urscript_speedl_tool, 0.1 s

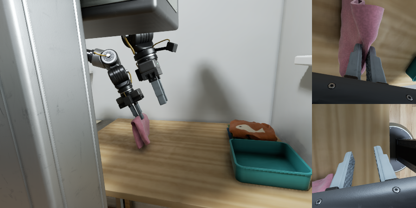R 16 117 539, 32 94 -10, -13 -6 -99, 34. L -85 246 772, 39 92 -6, 91 -39 -14, 9. Base. Camera 388, -1 24 97, 100 5 0

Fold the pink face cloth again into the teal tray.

speedl(in_tool([0.000, 0.000, 0.000, 0.00, 0.00, 0.00]), a=5) # right
rq_move(177) # right
speedl(in_tool([0.053, 0.042, -0.058, 0.03, 0.11, -0.33]), a=5) # left
rq_move(239) # left
set_base([0.000, 0.000, 0.00])
